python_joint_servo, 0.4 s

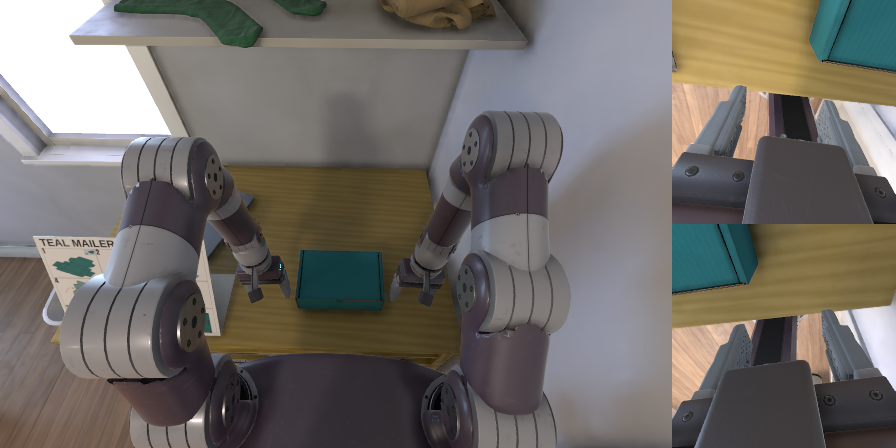R joints 0 45 1 130 26 13 -28, 340 -169 158, -12 10 -99, 2 -99 -10, 70. L joints 3 17 49 101 17 20 -18, 336 178 157, -11 -11 -99, 2 -99 11, 70. Torso joints 835. Base. Head 2 54. Camera 16 3 892, 59 2 -81, 4 -100 0
right.servo_j([0.006, 0.784, 0.019, 2.262, 0.456, 0.223, -0.480])
right.gripper.move(0.070)
left.servo_j([0.046, 0.292, 0.856, 1.766, 0.299, 0.358, -0.319])
left.gripper.move(0.070)
torso.move(0.835)
base.move(0.000, 0.000, 0.000)
head.move(0.039, 0.935)

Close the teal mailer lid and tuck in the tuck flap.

finish()
